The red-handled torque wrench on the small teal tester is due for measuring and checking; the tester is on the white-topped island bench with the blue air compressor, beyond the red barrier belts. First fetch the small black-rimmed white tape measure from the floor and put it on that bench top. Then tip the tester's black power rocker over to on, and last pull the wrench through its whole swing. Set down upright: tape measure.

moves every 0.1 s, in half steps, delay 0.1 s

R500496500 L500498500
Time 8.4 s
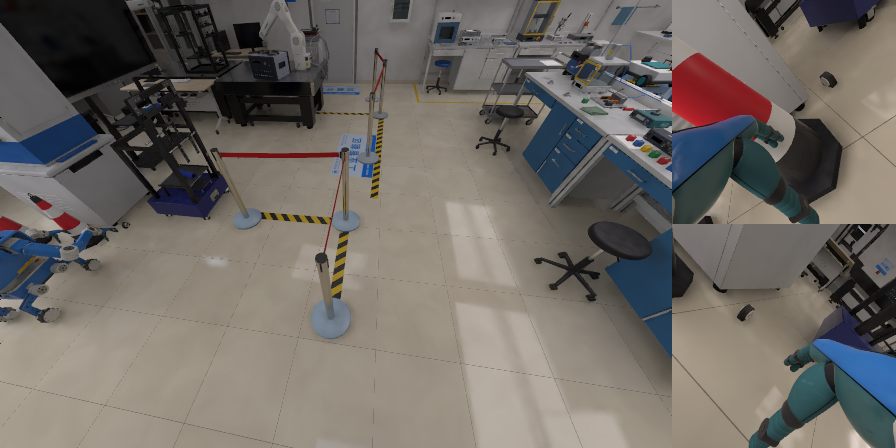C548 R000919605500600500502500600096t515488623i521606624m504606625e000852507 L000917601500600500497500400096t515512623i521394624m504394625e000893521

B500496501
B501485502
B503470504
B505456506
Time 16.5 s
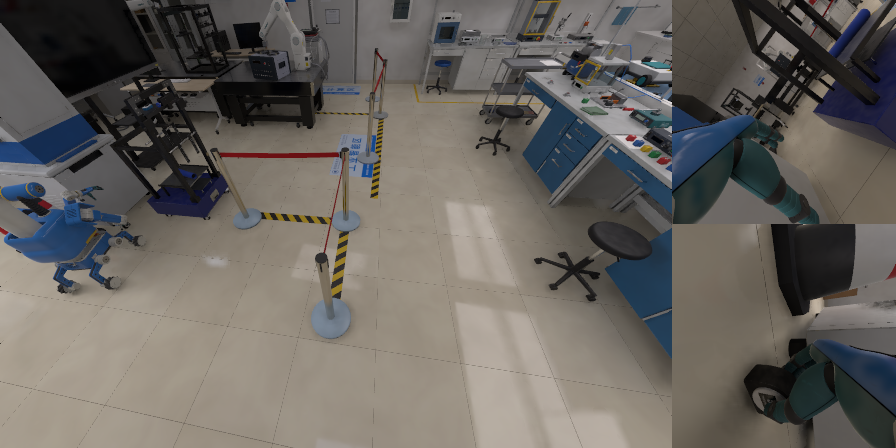C548 R000963684498579562400500497028t515522626i521566626m504566626e000882624 L000842677497589545468542415096t515512623i521394624m504394625e000872626

Rt503528489i499479492m500488495
hold
Rt503530490i499479492m501488496
Ri499479493
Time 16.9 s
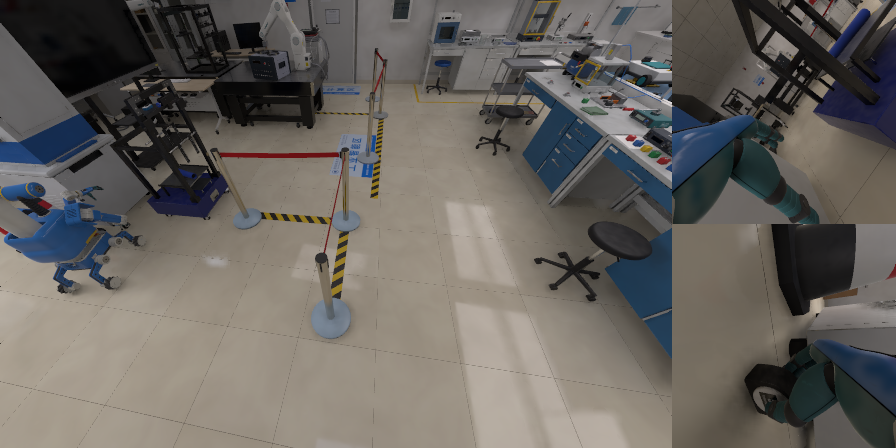C548 R000963684498579562400500497026t515524624i521565625m504565625e000882624 L000842677497589545468542415096t515512623i521394624m504394625e000872626

hold
hold
R500468500
R500436500
R502418501
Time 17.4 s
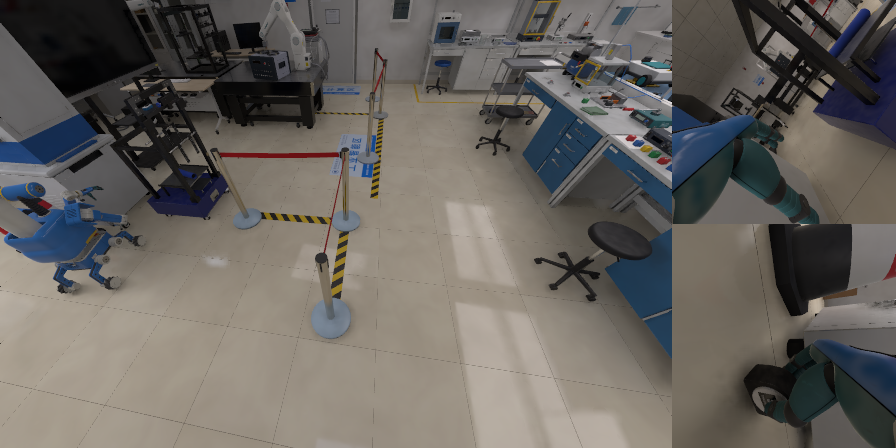C548 R000960684498579562400500497026t515523624i520564626m504564625e000881625 L000842677497589545468542415096t515512623i521394624m504394625e000872626

R509418498500502500500
R528416495500504500500e560474524
R549410495500508500500
R566410493500510500500
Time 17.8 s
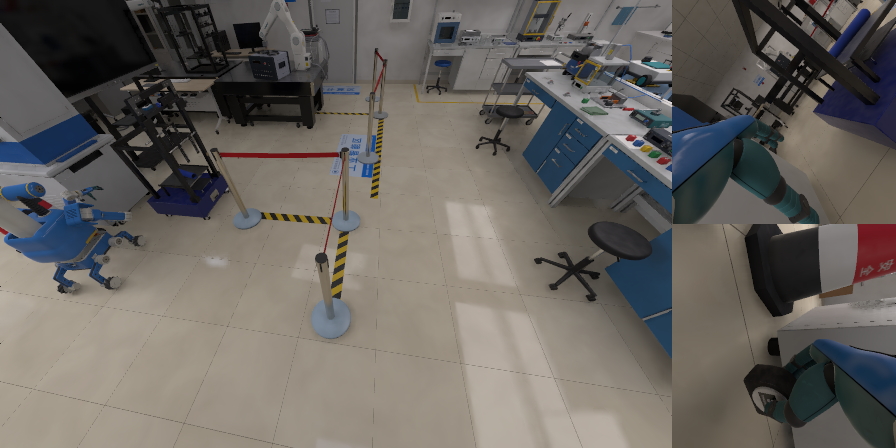C548 R000943683499579562400500499026t515523624i520564626m504564625e000877630 L000842677497589545468542415096t515512623i521394624m504394625e000872626

R573416491500512500500
R577416490500512500500
R577416490500512500500
R577416490500514500500
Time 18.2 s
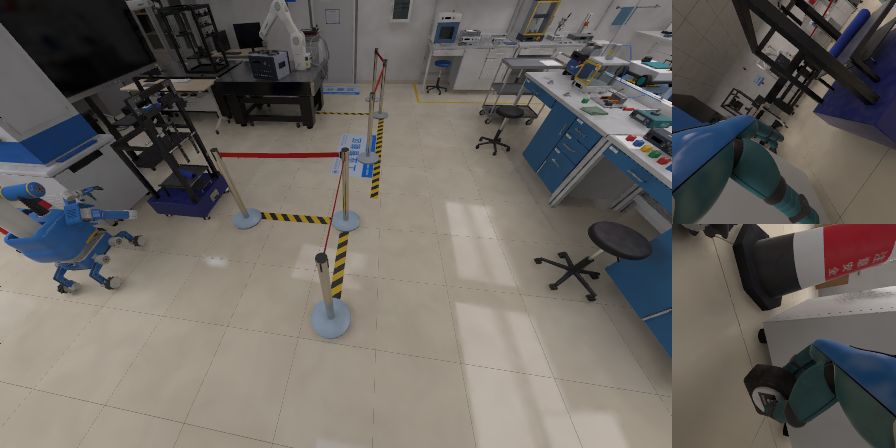C548 R000926681504579561400500507026t515523624i520564626m504564625e000872630 L000842677497589545468542415096t515512623i521394624m504394625e000872626

R579416490501514498500
R577416492501512498500
R577414492500512500500
R577416492500514500500
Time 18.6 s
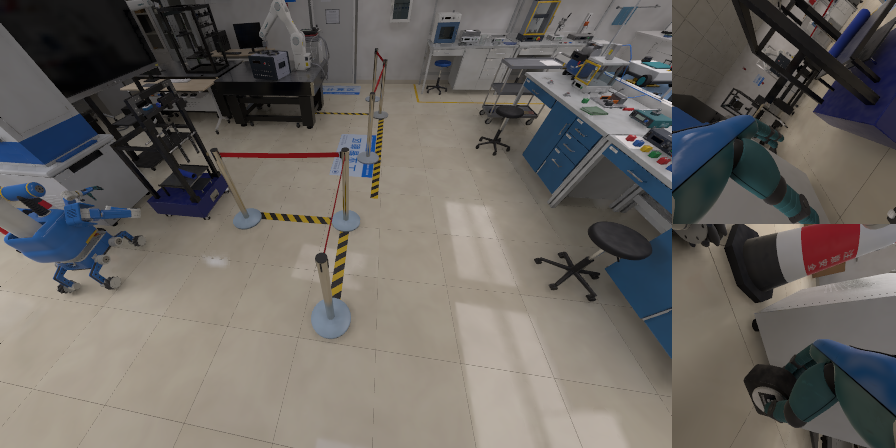C548 R000909679510579560401500516026t515523624i520564626m504564625e001864628 L000842677497589545468542415096t515512623i521394624m504394625e000872626

R577416492500514500500e566442487
R579414492502514499500e564434486
R577416492502512499500
R577416492500512500500
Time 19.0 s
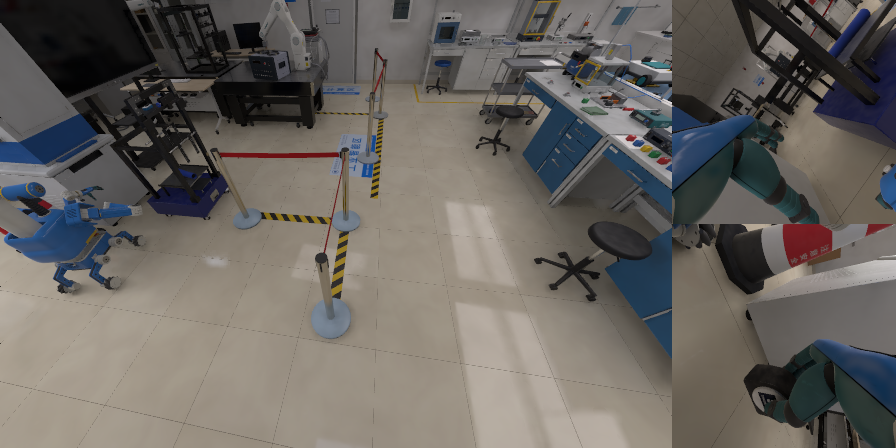C548 R000892677515579560403500525026t515523624i520564626m504564625e015853625 L000842677497589545468542415096t515512623i521394624m504394625e000872626

R577414492500514500500
R577414490500514500500
R573420491501512498500
R547448494501508498500
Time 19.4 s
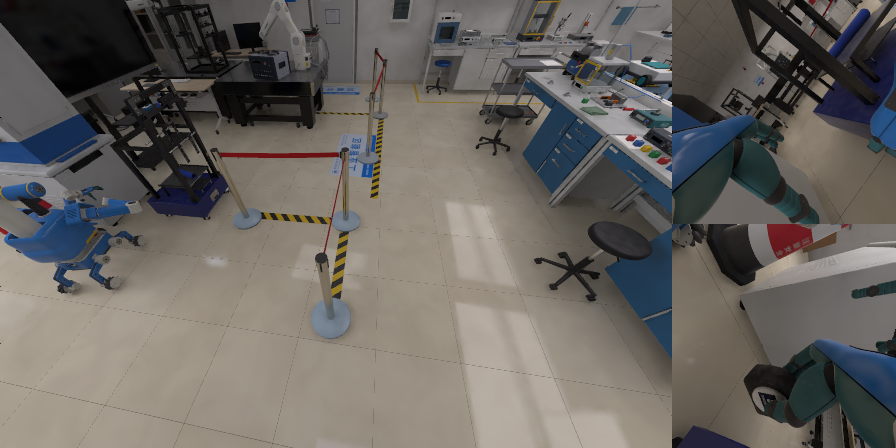C548 R000876675520579558406500533026t516523624i520564626m504564625e027837618 L000842677497589545468542415096t515512623i521394624m504394625e000872626

R517478498
hold
hold
R500494500
R500492500t501531490 L499494498
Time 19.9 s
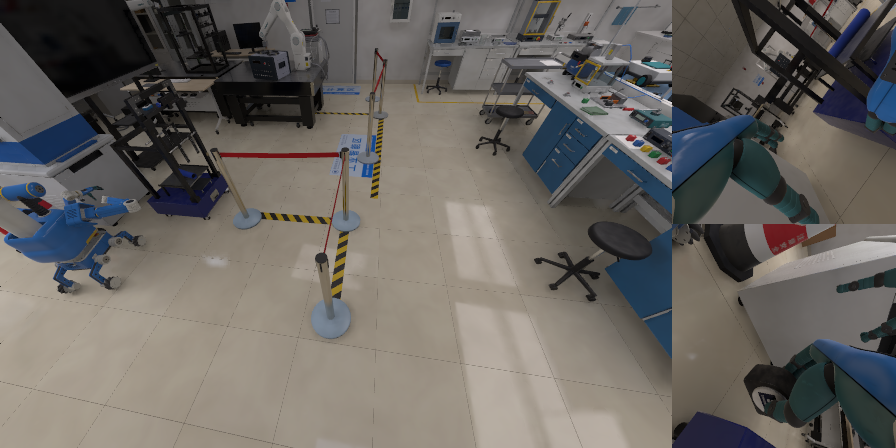C548 R000872674522579557407500536026t516523624i520564626m504564625e031829615 L000842677497589545468542415096t515512623i521394624m504394625e000872626

R500488500e500490500 L499490498e497488503
R498480499e500482500 L501480498e498480501
R498470499e500472500 L501472498e498472499
R499460498e500464500 L498462499e501464498
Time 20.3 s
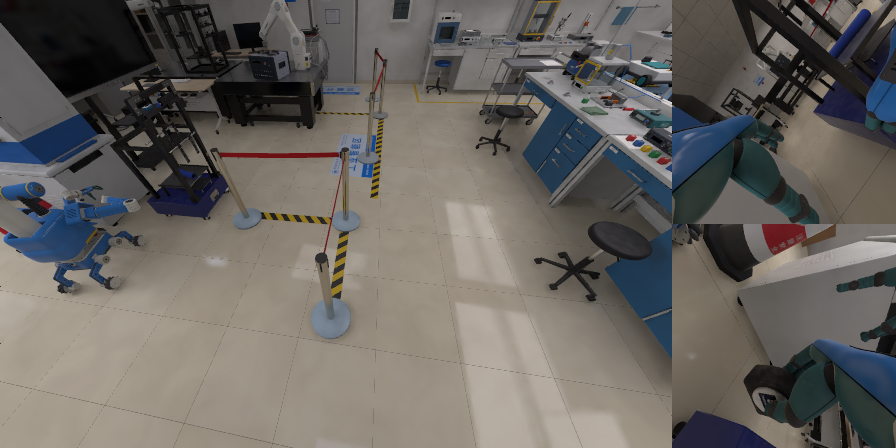C548 R000870674522579557407500536026t515523624i520564626m504564625e031827615 L000841677497589545468542415096t515512623i521394624m504394625e000870626

R501452498e501458498 L498456499e500458500
R501446498e500452500 L499448498e503452505
R498442499e499450502 L499444498e506450508
R498448499e499454502 L499448498e505454505
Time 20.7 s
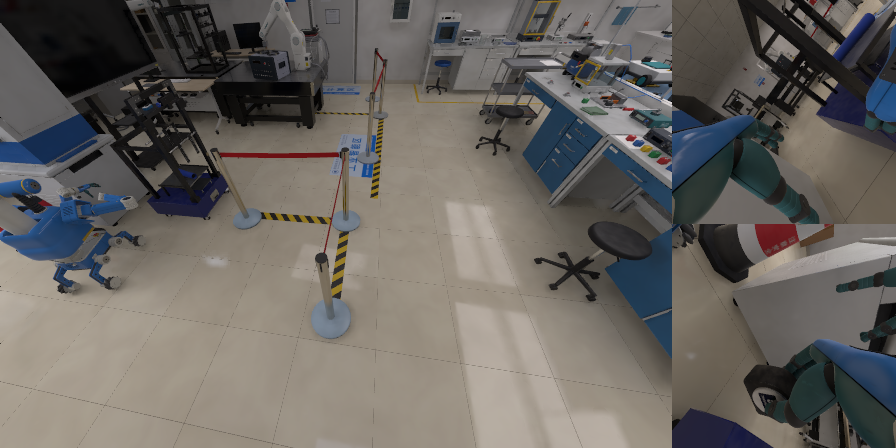C548 R000861674522579558407500536026t515523624i520564626m504564625e031819615 L000832677497589545468542415096t515512623i521394624m504394625e000862627

R499452498e500458500 L500454500e501458502
R499458498e501462498 L500460500e501460498
R499456498e500460500 L499458498e501460498
R498456499e500460500 L499458498e501460498
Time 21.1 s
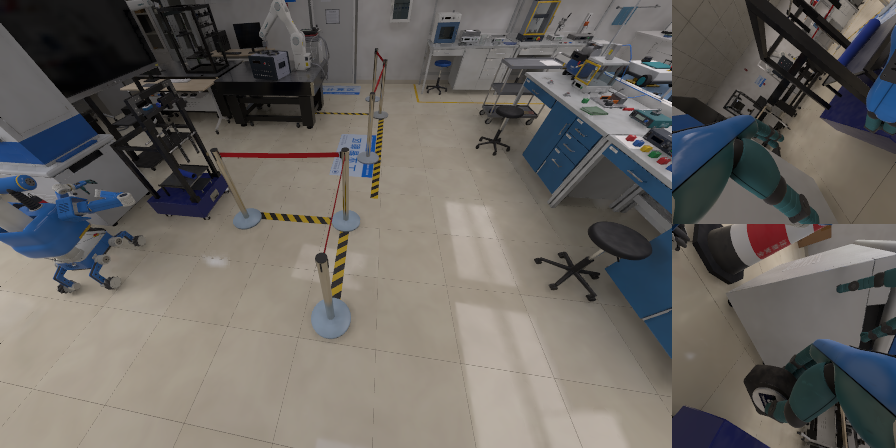C548 R000852674522579557407500536026t515523624i520564626m504564625e031810615 L000822677497589545468542415096t515512623i521394624m504394625e000853627

R498452499e500458500 L499454498e500458500
R498454499e500458500 L499456498e500458500
R499456498e501458498 L499456498e500458500
R501454498e501458498 L498454499e500458500
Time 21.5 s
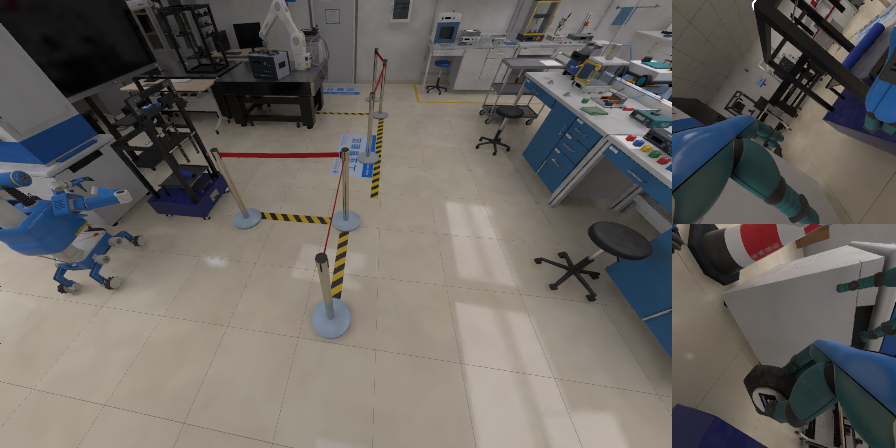C548 R000844674522579557407500536026t515523624i520564626m504564625e031801615 L000815677497589545468542415096t515512623i521394624m504394625e000844627

R499452498e501458498 L498454499e500456500
R499454498e500458500 L499456498e500458500
R499456498e500458500 L499458498e500460500
R498456499e500460500 L499458498e500460500
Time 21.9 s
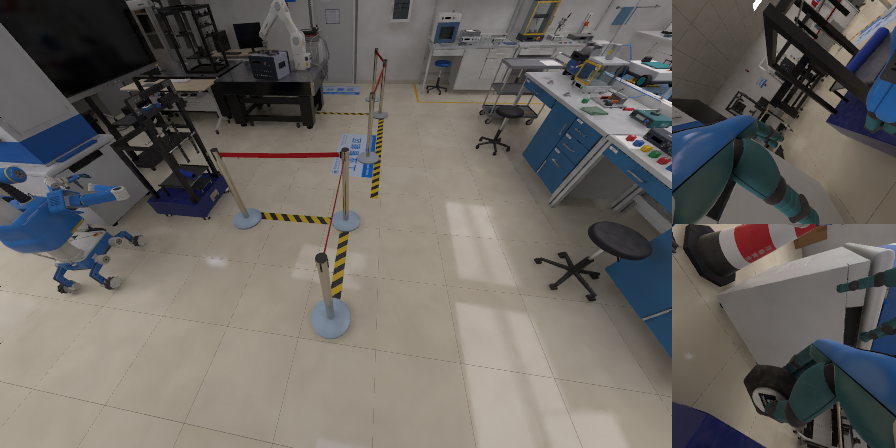C548 R000834674522579557407500536026t515523624i520564626m504564625e031792615 L000805677497589545468542415096t515512623i521394624m504394625e000835627

R498456499e500460500 L499458498e501460498
R499454498e500458500 L499456498e500458500
R499456498e501458498 L499456498e500458500
R499454498e500458500 L498456499e500458500
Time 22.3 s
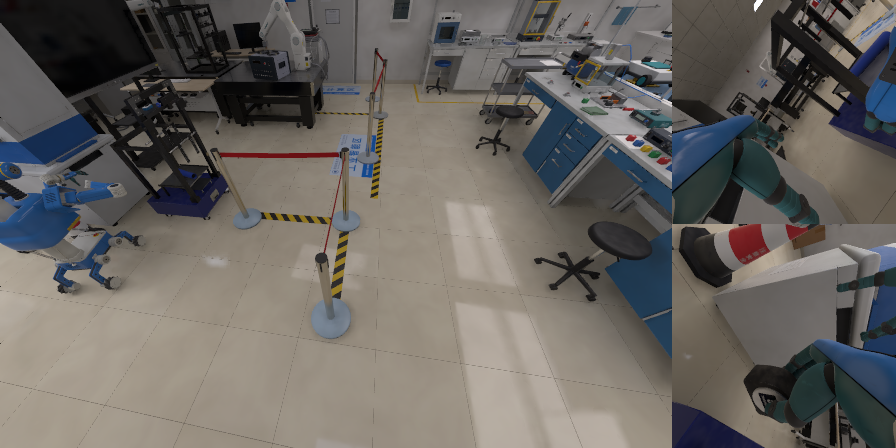C548 R000826674522579557407500536026t515523624i520564626m504564625e031784615 L000797677497589545468542415096t515512623i521394624m504394625e000827627

R499454498e500460500 L498456499e500458500
R499452498e500458500 L499456498e500458500
R499456498e500460500 L499456498e501460498
R498456499e500460500 L499458498e501460498
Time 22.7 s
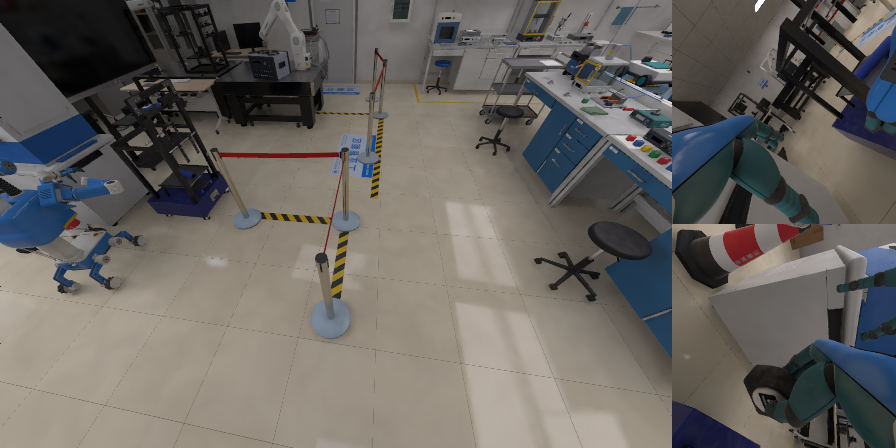C548 R000817674522579557407500536026t515523624i520564626m504564625e031775615 L000788677497589545468542415096t515512623i521394624m504394625e000818627

R498454499e500458500 L499456498e500458500
R499452498e500458500 L499456498e500458500
R499454498e501458498 L499454498e502458501
R499458498e501460498 L499458498e501460498
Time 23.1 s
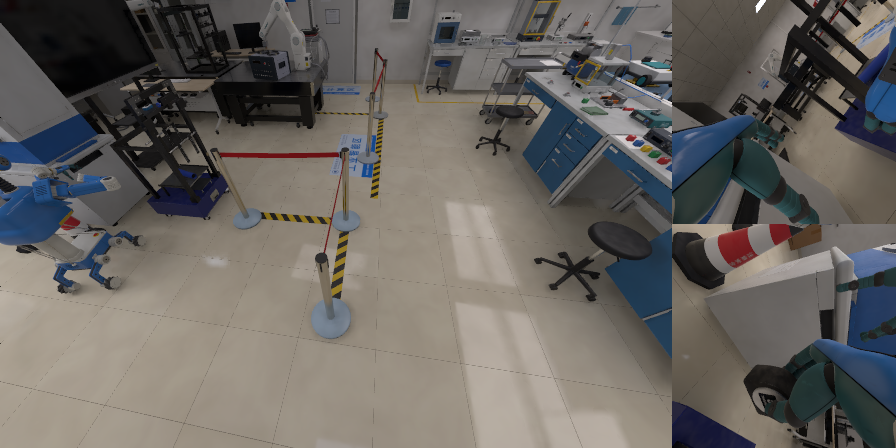C548 R000808675522579558407500536026t515523624i520564626m504564625e031766615 L000780677497589545468542415096t515512623i521394624m504394625e000810627

R498464499e501464498 L498464499e495462495
R499474498e501472498 L498476499e494472492
R499482498 L499484498e497484495
L499492498
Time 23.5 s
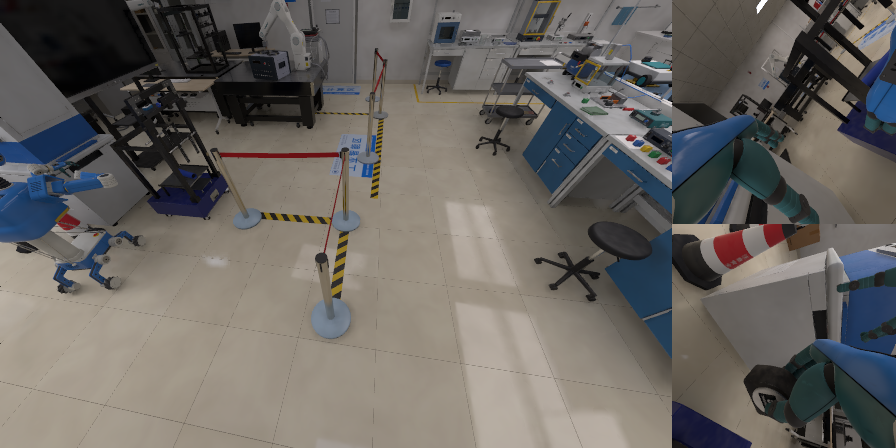C548 R000802674522579558407500536026t515523624i520564626m504564625e031759615 L000773677497589545468542415096t515512623i521394624m504394625e000803626

hold
hold
hold
L499494498
R499488498e501494498 L499490498e502492501
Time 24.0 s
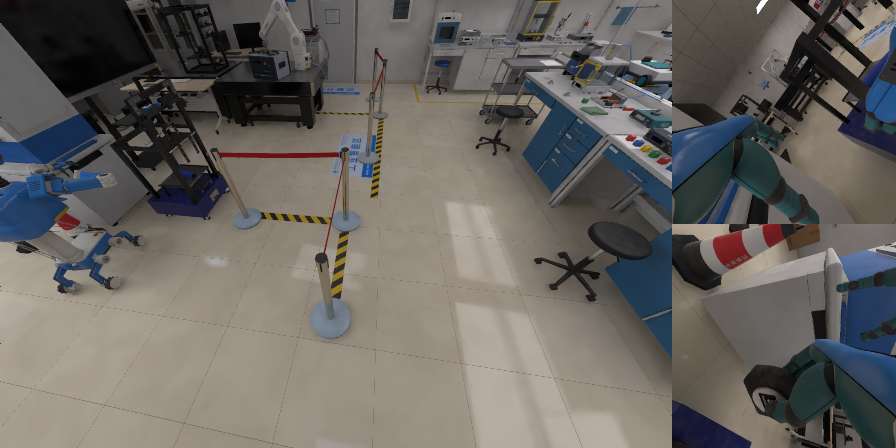C548 R000801675522579557407500536026t515523624i520564626m504564625e031758615 L000772677497589545468542415096t515512623i521394624m504394625e000802626

R499480498e501486498 L499482498e500484500
R499470498e500476500 L499472498e500474500
R499462498e500466500 L499464498e500466500
R499454498e500458500 L499456498e502460501
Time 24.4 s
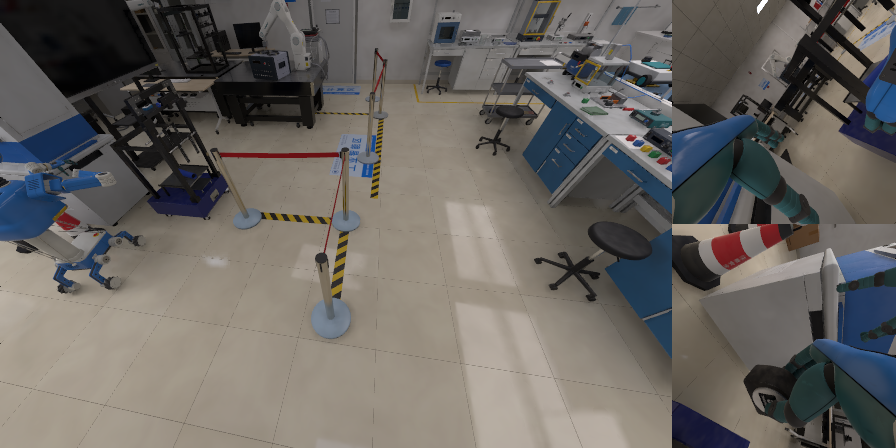C548 R000797675522579557407500536026t515523624i520564626m504564625e031756615 L000768677497589545468542415096t515512623i521394624m504394625e000799626

R499448498e500454500 L499448498e503454503
R499440498e499448502 L499442498e506448508
R499444498e499452502 L499446498e503452505
R499448498e500454500 L499450498e501454502
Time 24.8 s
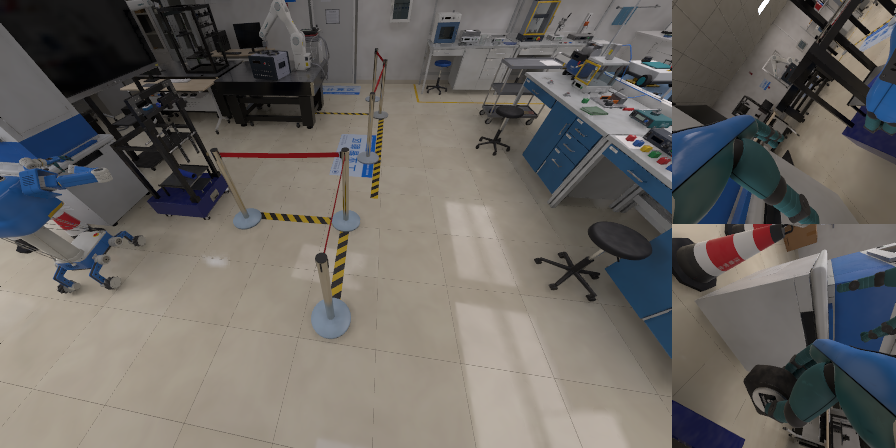C548 R000788675522579558407500536026t515523624i520564626m504564625e031746615 L000759677497589545468542415096t515512623i521394624m504394625e000790627

R497452497e500456500 L497454497e500456500
R499452498e500456500 L499454498e500456500
R499454498e500458500 L499456498e501458498
R499452498e500456500 L499454498e500456500
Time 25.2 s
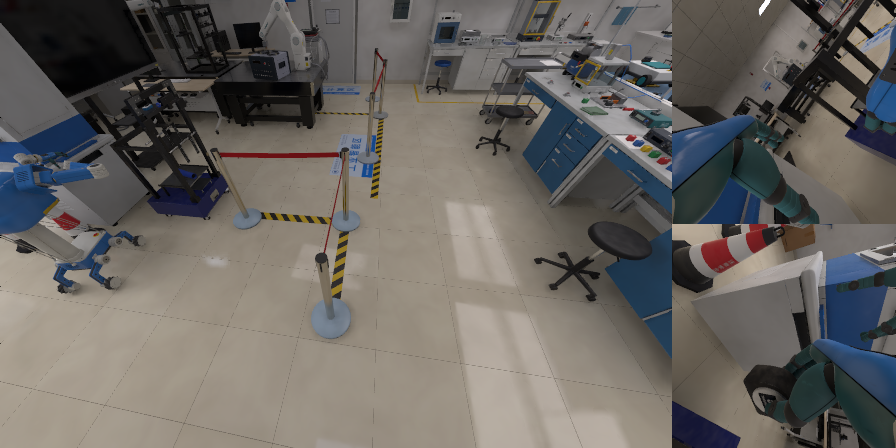C548 R000778674522579557407500536026t515523624i520564626m504564625e031737615 L000749677497589545468542415096t515512623i521394624m504394625e000780627

R497454497e499458502 L499456498e500458500
R497456497e500460500 L497456497e500458500
R498452499e500458500 L497454497e502458501
R499452498e500458500 L499454498e500458500
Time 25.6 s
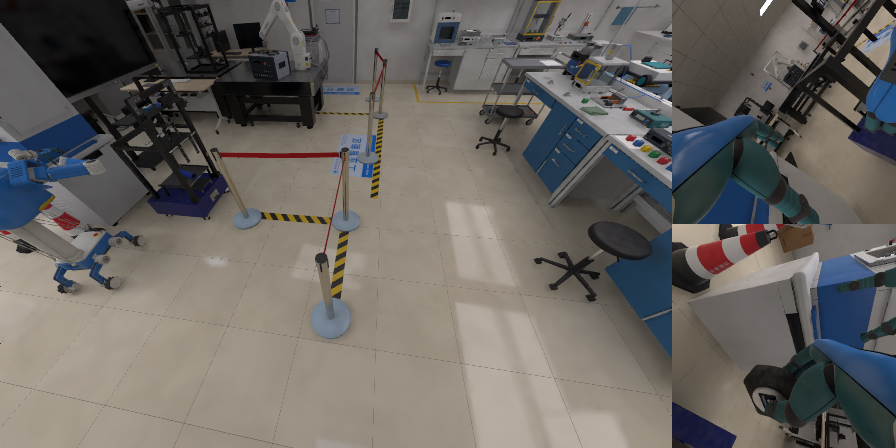C548 R000769674522579558407500536026t515523624i520564626m504564625e031728615 L000740677497589545468542415096t515512623i521394624m504394625e000772627

R499454498e500458500 L499456498e500458500
R499456498e500460500 L499458498e500460500
R499456498e500460500 L499458498e500460500
R499456498e500460500 L499458498e500458500
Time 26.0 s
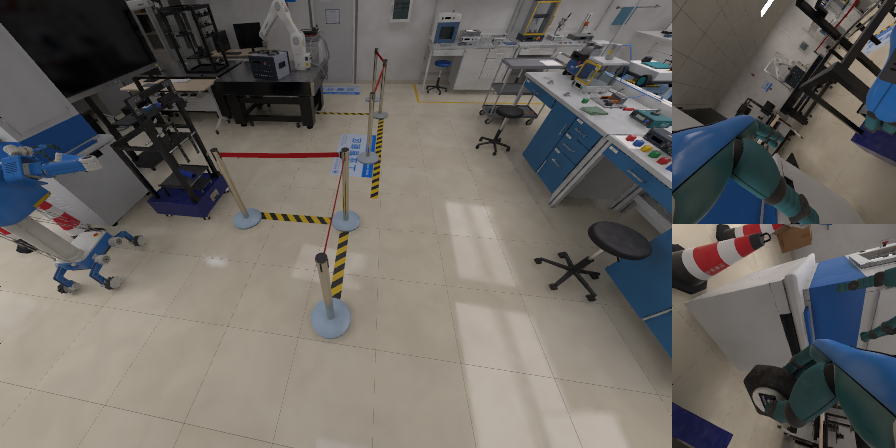C548 R000761675522579557407500536026t515523624i520564626m504564625e031720615 L000731677497589545468542415096t515512623i521394624m504394625e000763627

R497458497e500460500 L499458498e499460498
R497454497e500458500 L497456497e501458498
R499452498e500456500 L497454497e500456500
R499452498e500456500 L499454498e500458500
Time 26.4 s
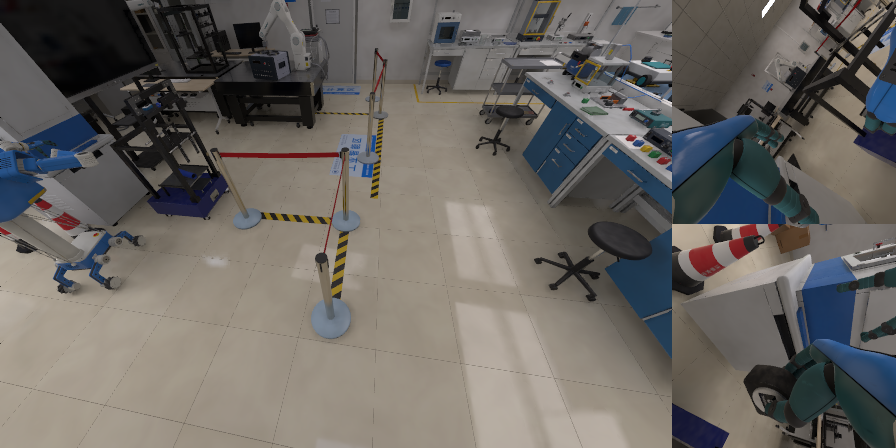C548 R000752675522579558407500536026t515523624i520564626m504564625e031711615 L000723677497589545468542415096t515512623i521394624m504394625e000755627

R499450498e500456500 L499452498e501456502
R499454498e500458500 L499454498e502458501
R499456498e500460500 L497456497e500458500
R497456497e500460500 L499458498e499460498
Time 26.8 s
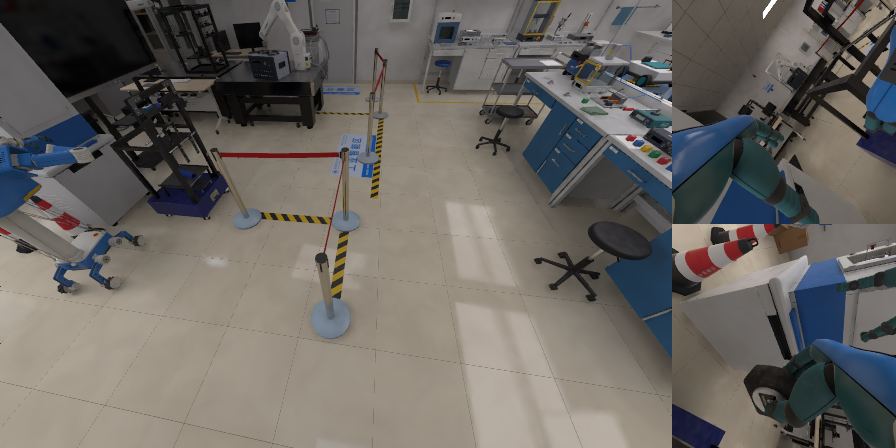C548 R000743675522579557407500536026t515523624i520564626m504564625e031702615 L000714677497589545468542415096t515512623i521394624m504394625e000746627

R497452497t503530490i500479492m500490496e500458500 L499456498e500458500
R497454497e500458500 L499456498e500458500
R499460498e500460500 L497460497e499460498
R499466498e501466498 L497468497e494466492
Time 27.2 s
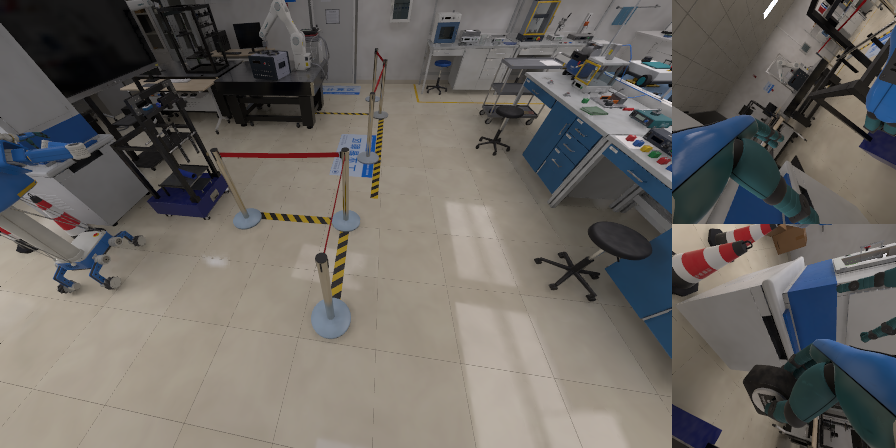C548 R000735675522579558407500536026t515523624i523563626m504564625e031694615 L000706677497589545468542415096t515512623i521394624m504394625e000737627

R499476498e501476498 L497478497e496476493
R497484497 L499486498e499486498
Le502496501
R499494498
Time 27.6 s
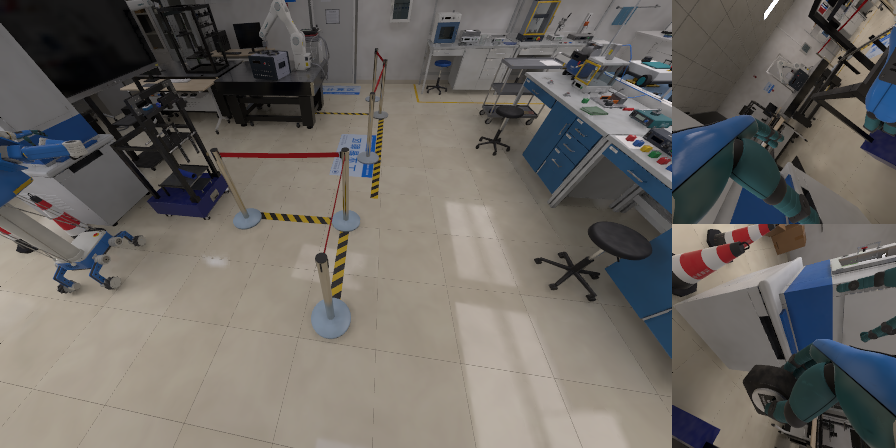C548 R000731675522579558407500536026t515523624i523563626m504564625e031689615 L000702677497589545468542415096t515512623i521394624m504394625e000732626

hold
hold
hold
B500499499
B498494497
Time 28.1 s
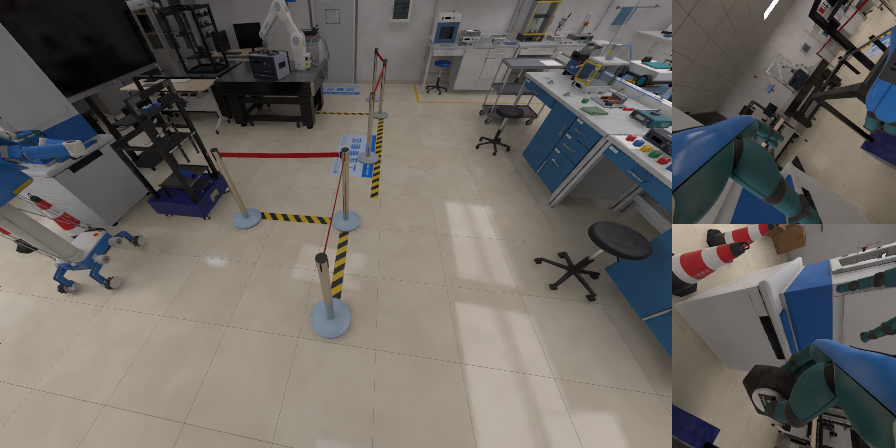C548 R000731675522579557407500536026t515523624i523563626m504564625e031688615 L000702677497589545468542415096t515512623i521394624m504394625e000732626

B496487493
B493481489
L510494494 B490475486
B488468482
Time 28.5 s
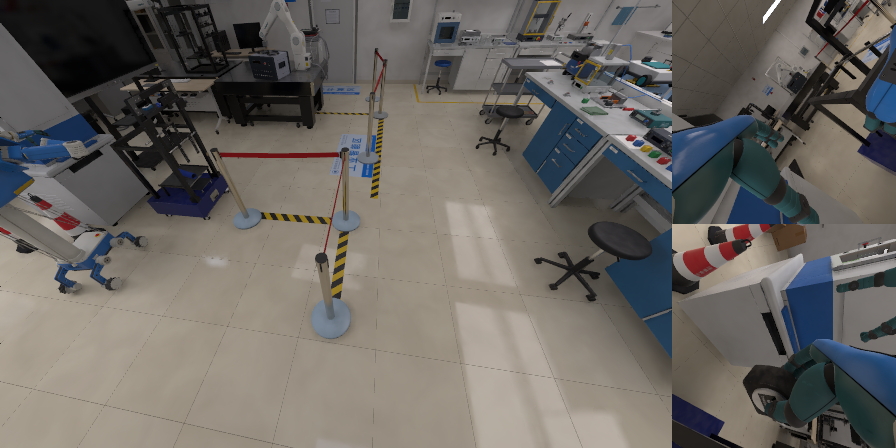C548 R000731672524579557408501538026t515523624i523563626m504564625e037688611 L000702676498589545466542416096t515512623i521394624m504394625e000732626

Rt504531490 B486462478
B484457476
B482452473
B480448470
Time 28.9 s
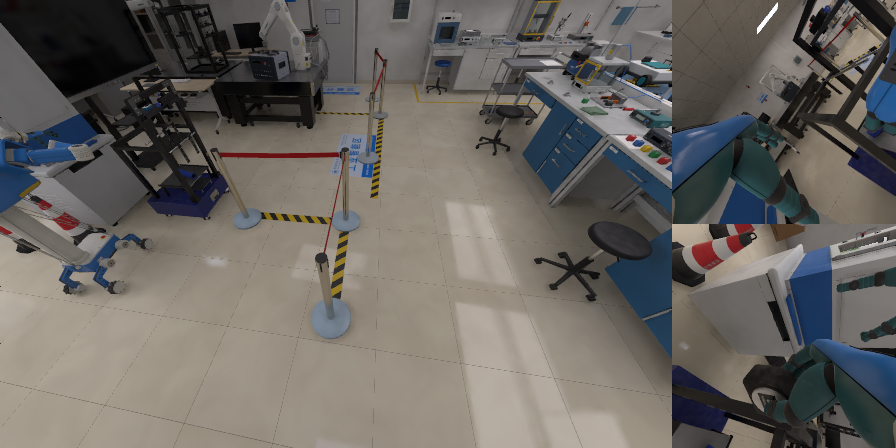C548 R000731664528579555410501544026t516523624i523563626m504564625e057688597 L000702670501589545461542418096t515512623i521394624m504394625e000732625

B478444467
B477440465
B476438464
B475436463
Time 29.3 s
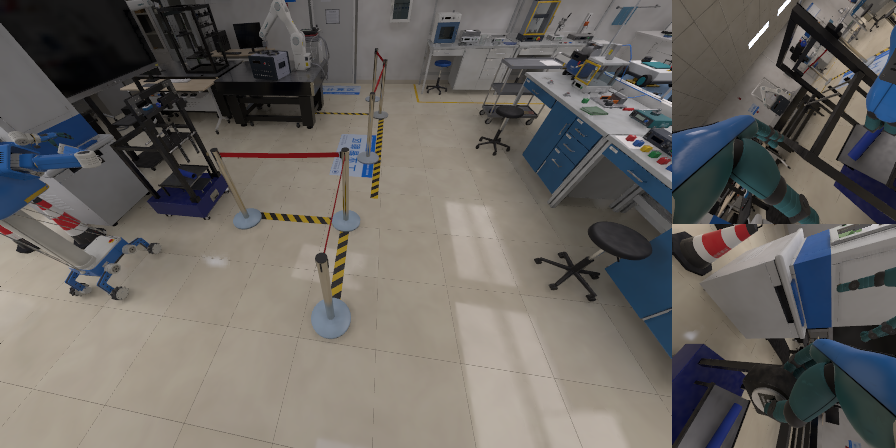C548 R011731648533579552415500553026t516523624i523563626m504564625e086688575 L000702658506589545452542423096t515512623i521394624m504394625e000732621

B474433462
B474433462
B474433461
B474434461
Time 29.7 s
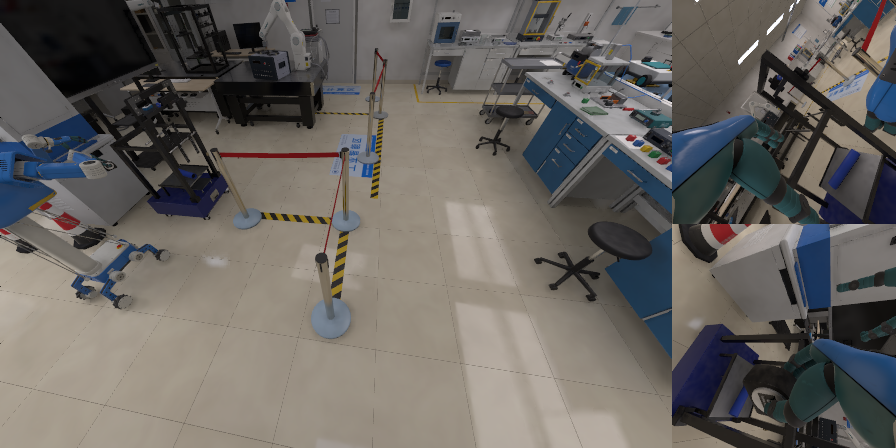C548 R052731625539579548422500563026t516523624i523563626m504564625e116688544 L012702640511589544444542429096t515512623i521394624m504394625e000732612

B474435462
B475436463
B477439465
B477441466
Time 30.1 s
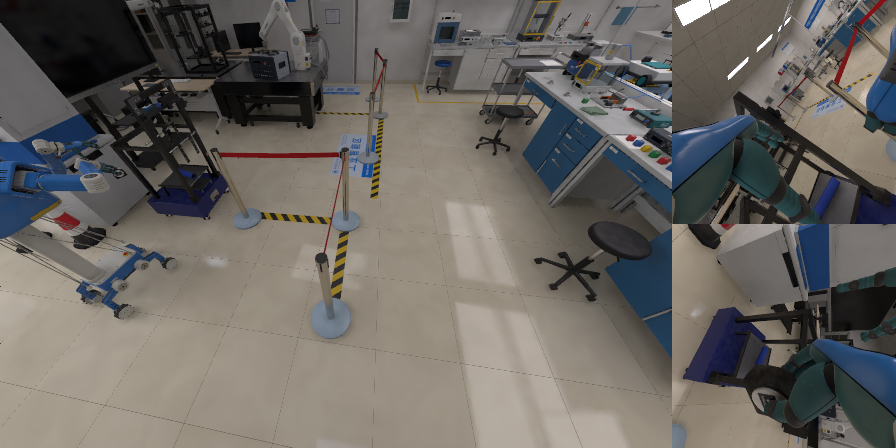C548 R089731598544579543430500571026t516523624i523563626m504564625e143688510 L051702618515589542436542436096t515512623i521394624m504394625e000732598

B479445469
B481449471
B482453473
B484458476
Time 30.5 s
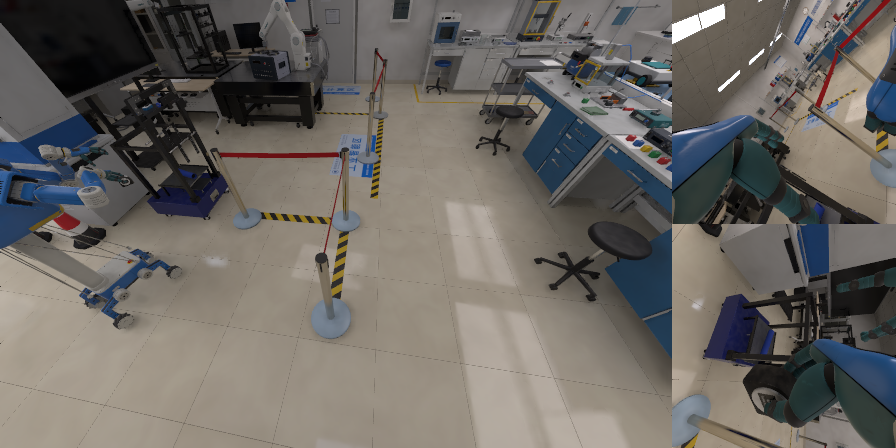C548 R116731573548579539437500577026t516523624i523563626m504564625e163689480 L080702596519589541430542442096t515512623i521394624m504394625e000732584

B487464479
B489470482
L493498502500500500500 B491476486
B493482490
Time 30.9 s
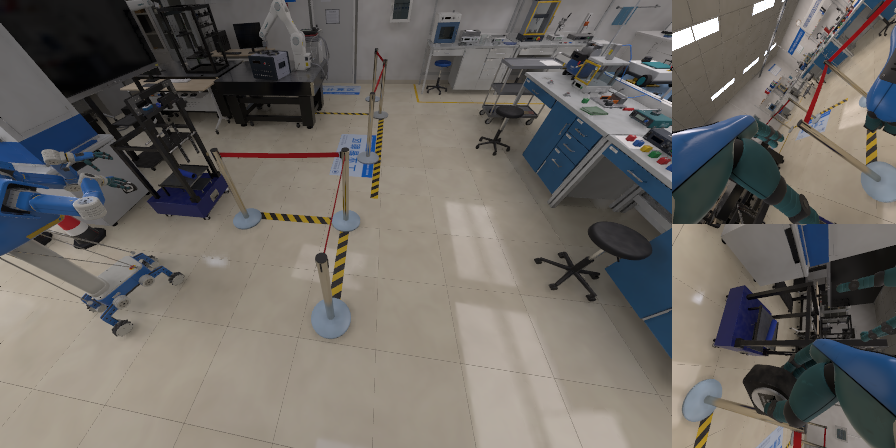C548 R133731556550579536441500581026t516523624i523563626m504564625e174689458 L098702581522589540427542446096t515512623i521394624m504394625e018732572

B496488494
B498495497
B500496497
B502491493
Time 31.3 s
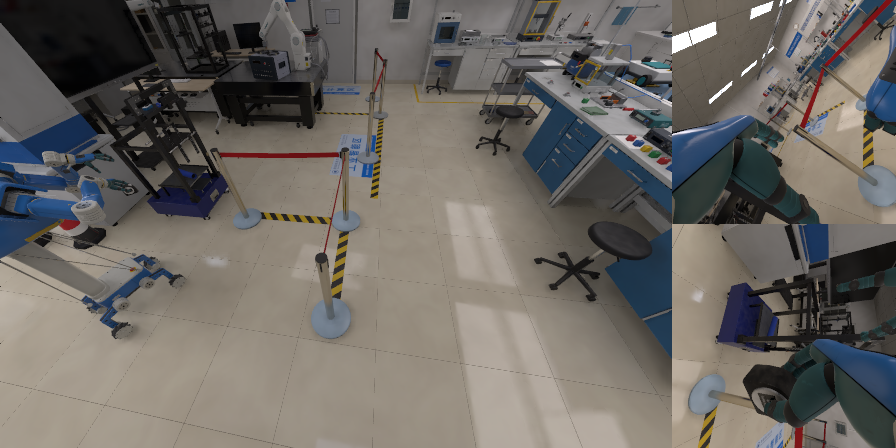C548 R137731550551579535443500582026t516523624i523563626m504564625e178689451 L103702576522589539426542448096t515512623i521394624m504394625e024732568

B504482489
B506474484
B507466479
B508459474
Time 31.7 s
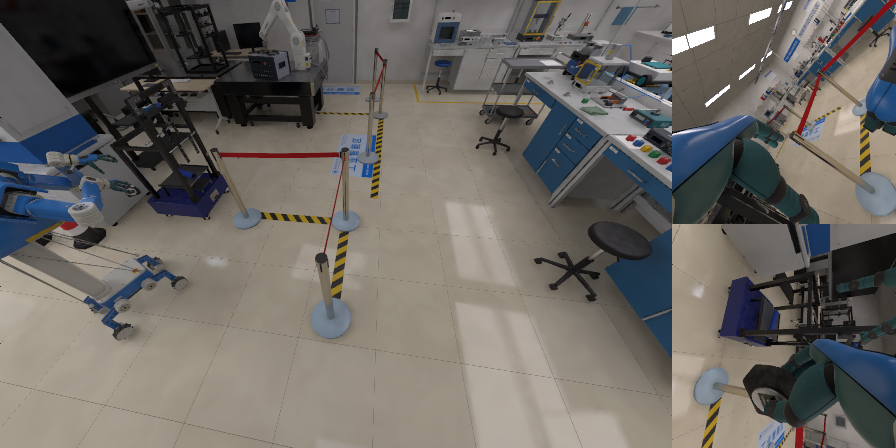C548 R147731545553579533446501584026t516523624i523563626m504564625e184688443 L114702572525589538424542451096t515512623i521394624m504394625e035732567

B509453470
B510448466
B510444463
B511439459
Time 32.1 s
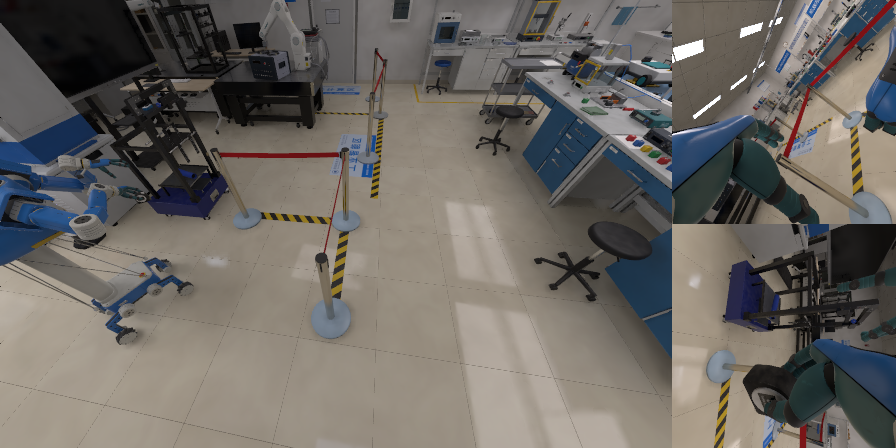C548 R175731526555579528455501589026t516523624i523563626m504564625e200688423 L145702556528589536419542458096t515512623i521394624m504394625e063732560

Rt504531490i497479491 B512435457
B512433456
B512431456
B512430455
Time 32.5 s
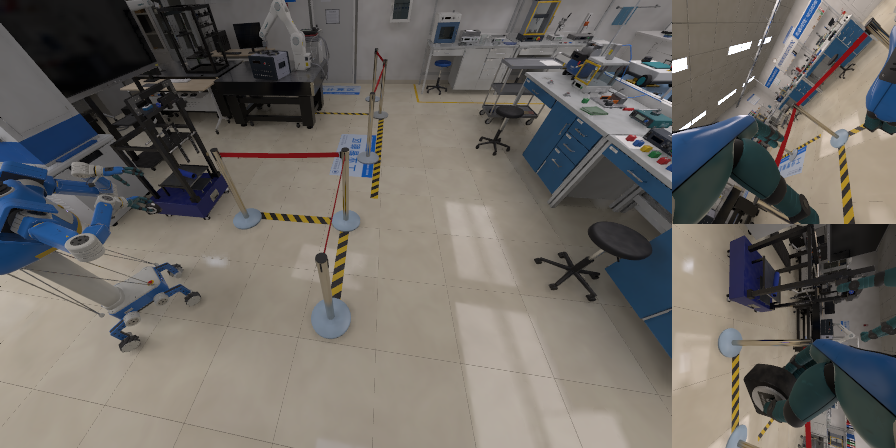C548 R209731497558579520467501594026t517523624i520563625m504563625e220688393 L183702531532589532414541469096t515512623i521394624m504394625e101732546

B512431455
B512431455
B512434457
B511438459
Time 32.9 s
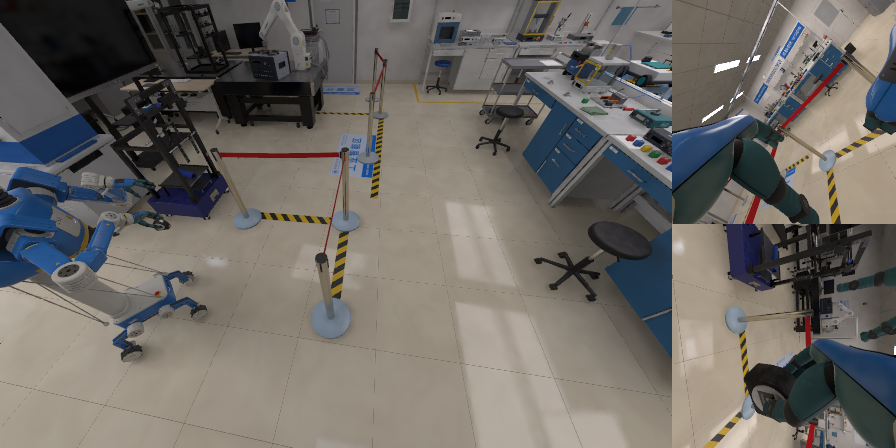C548 R240731462560579512480500598025t517523624i520563625m504563625e236688357 L219702499536589527411541481096t515512623i521394624m504394625e140732525

Rt501531490 B511441461
B510446465
B509451468
B508457472
